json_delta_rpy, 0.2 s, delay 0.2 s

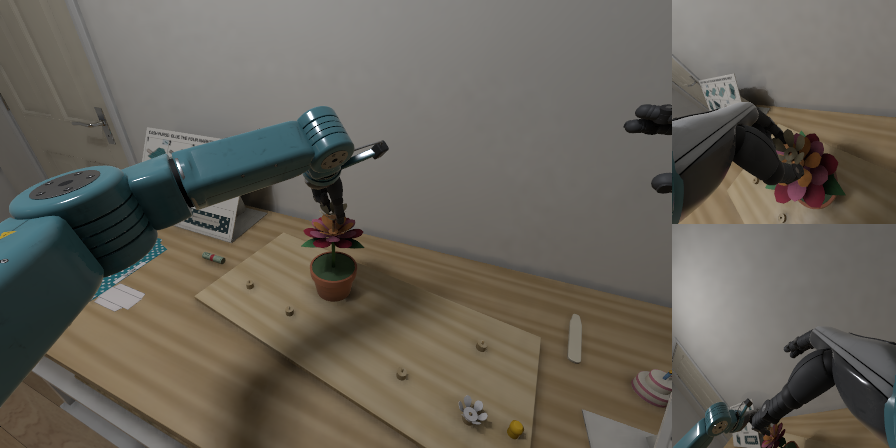R 503 -211 457, 26 97 -3, 94 -24 23, 96, tips 15 -12 123, 21 106 124, 4 106 125. L 687 145 232, 15 -20 -97, -77 -64 2, 24, tips 15 -19 124, 15 -72 125, 6 -43 72. Base. Camera 168 20 549, 82 19 -54, 22 -97 0

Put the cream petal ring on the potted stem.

{"left": {"position": {"x": -0.1, "y": 0.0, "z": -3.2}, "grip": 0.24}}
